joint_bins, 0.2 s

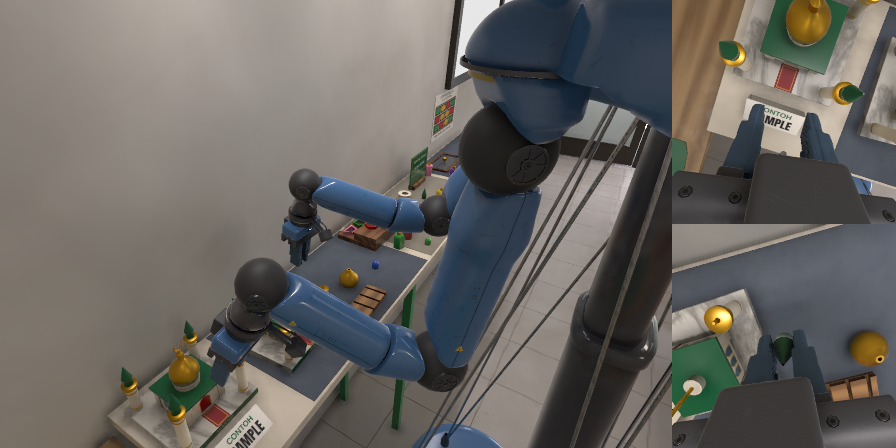R joints -30 29 81 -6 -103 32, 565 35 129, 16 -3 -99, -6 -100 2, 19. L joints 37 1 128 10 -107 -23, 420 421 181, 39 8 -92, 15 -99 -2, 37. Torso joints 766. Base. Camera -12 735 754, 48 -72 -50, -84 -55 -1

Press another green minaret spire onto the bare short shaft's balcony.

120 148 95 127 141 137 0 142 127 110 131 137 115 100 128 128 128 128
